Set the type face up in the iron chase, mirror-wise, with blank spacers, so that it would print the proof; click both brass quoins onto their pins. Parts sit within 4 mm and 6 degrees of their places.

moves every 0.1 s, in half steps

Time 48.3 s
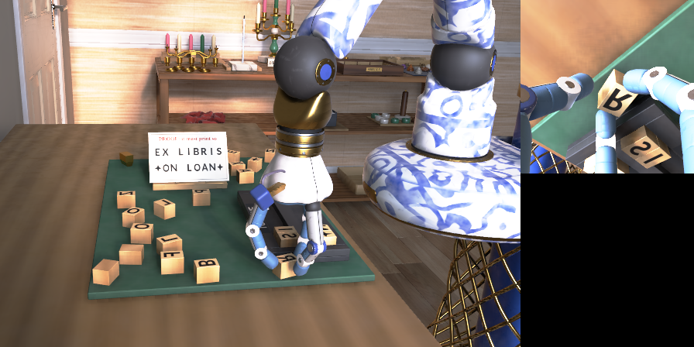C519 R513584416499600501451499587028t500480645i521510646m480510646e560466454

hold
Ri490497496
R500490500
R500476500
R500460500m510498496
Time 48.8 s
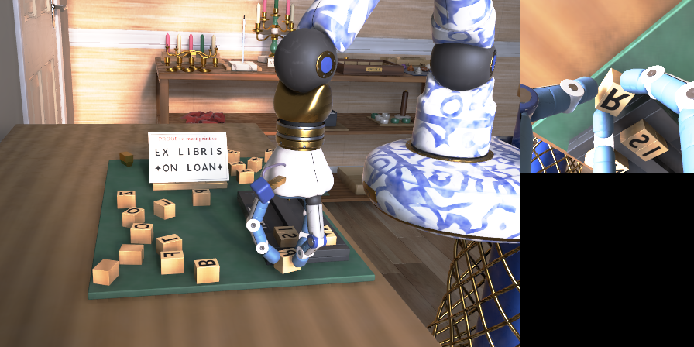C519 R513580416499600501451499587025t500483643i521508645m480508646e561465455

R500452500
R502466501
hold
hold
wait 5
R499498502500498500500
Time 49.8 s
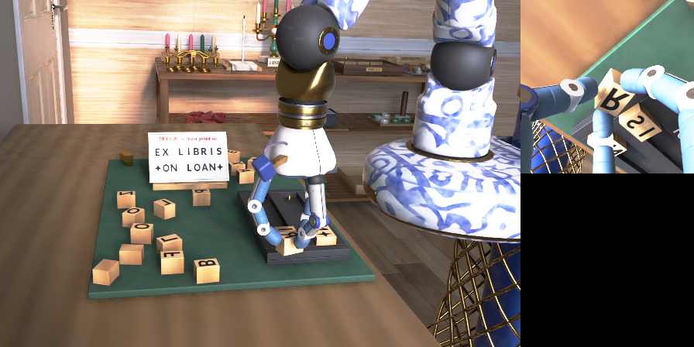C519 R513575416499600501451499587025t500483643i521508645m480508645e563462457

R499496507499486502500
R500492513499472502500
R499490520499454502500
R498490524499442502500
R498492527499432504500
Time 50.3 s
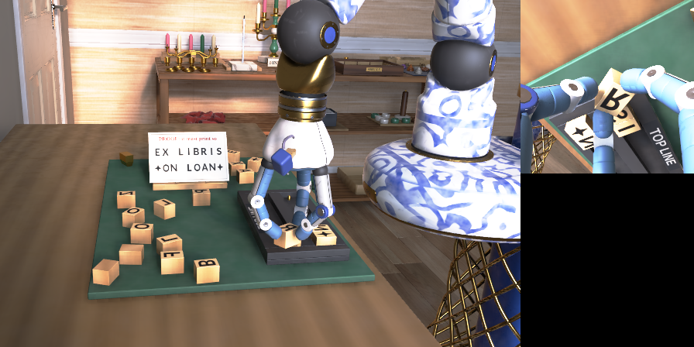C519 R513573420498600500427499568025t500483643i521508645m480507645e562459462

R498492527499426504500
R498494527497424503500
R495494527497424503500
R496496529496424502500
R498496527496424502500
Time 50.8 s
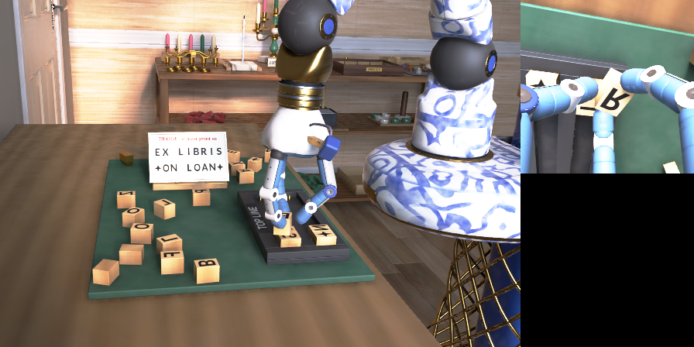C519 R512572427496600495400497508025t500483643i521508645m480507645e559455471

R496498526496424502500
R496498526497424500500
R498500527497424500500
R498500527497426500500
R496500526496424499500
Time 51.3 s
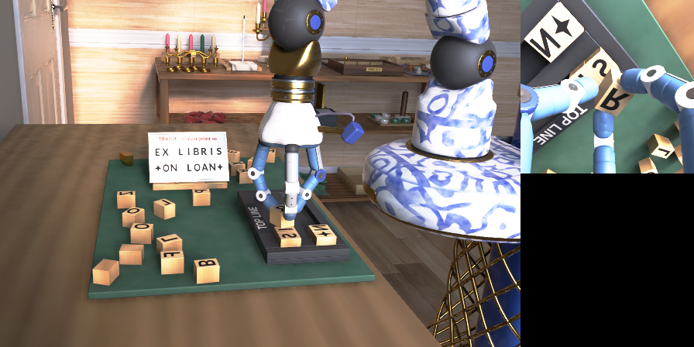C519 R511572434500600491418495443025t500483643i521508645m480507645e555454480

R496500526496424499500
R496502526496424499500
R496504526496424499500
R496504526497424497500
R495504527497426497500
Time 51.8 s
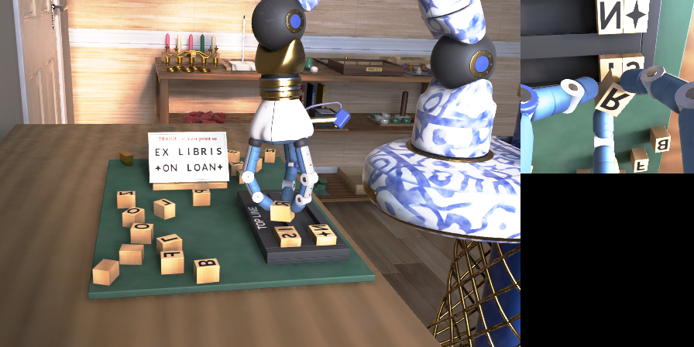C519 R511573441508599491472493404025t500483643i521508645m480507645e549455488

R496506526497432497500
R498508524500440497500
R498508517501456498500
R498506511500472500500
R499504507498486499500
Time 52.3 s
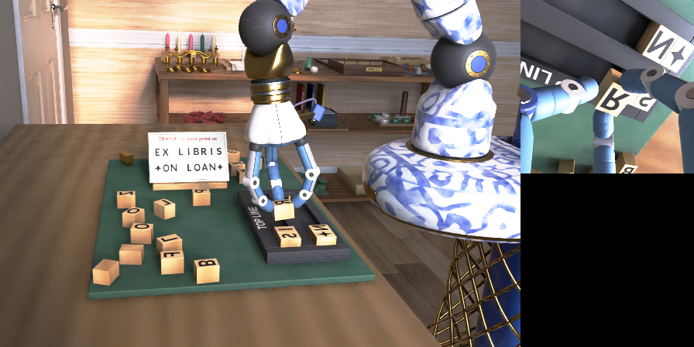C519 R510574446514599495519493402025t500483643i521508645m480507645e544457492

hold
R500500500500500500500
hold
R500498500
hold
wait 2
